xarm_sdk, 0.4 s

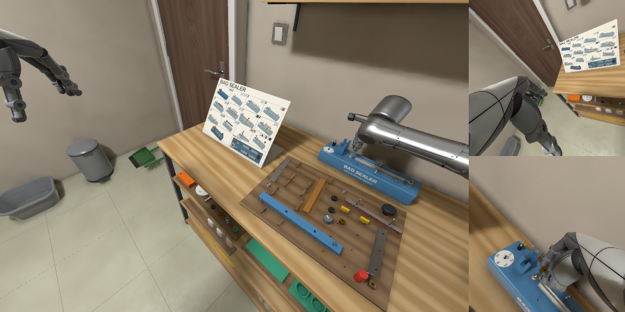R 759 -454 119, 2 0 -100, 87 -49 2, 8, tips 16 37 134, 25 63 135, 6 59 135, -11 47 60. L 473 399 413, 0 0 -100, -100 0 0, 104, tips 9 10 133, 25 -112 135, 6 -113 135, -11 -113 131. Base. Camera 140 5 569, 76 5 -65, 6 -100 0
right.set_servo_cartesian([759.4, -454.4, 119.5, 179.1, -0.4, 60.7])
right.set_gripper_position(62)
right.move_thumb(16.4, 37.4, 133.8)
right.move_index(25.4, 63.2, 135.1)
right.move_middle(6.1, 58.9, 135.2)
right.move_ring(-10.7, 47.0, 60.1)
left.set_servo_cartesian([473.0, 399.1, 413.3, 179.9, 0.0, -90.0])
left.set_gripper_position(850)
left.move_thumb(8.8, 10.0, 133.1)
left.move_index(24.9, -112.4, 134.9)
left.move_middle(6.5, -112.6, 135.3)
left.move_ring(-11.3, -113.3, 131.3)
base.move(0.0, 0.0, 0.0)

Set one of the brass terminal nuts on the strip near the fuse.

right.set_servo_cartesian([760.7, -456.6, 100.9, 178.7, 0.0, 59.6])
right.set_gripper_position(0)
right.move_thumb(13.4, 46.4, 130.8)
right.move_index(24.4, 54.2, 132.1)
right.move_middle(7.1, 56.9, 134.2)
left.set_servo_cartesian([472.6, 399.1, 413.7, 179.8, -0.1, -90.0])
base.move(0.1, 0.0, 0.0)
